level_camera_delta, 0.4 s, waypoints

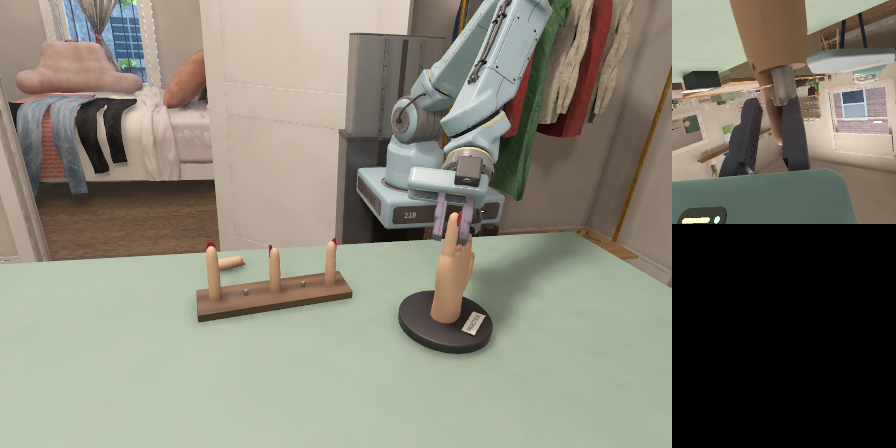R 168 218 484, -24 61 -76, 95 0 -30, 20. Camera 1178, 2 40 92, 100 -4 0

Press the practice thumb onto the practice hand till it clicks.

R504481524502507498500
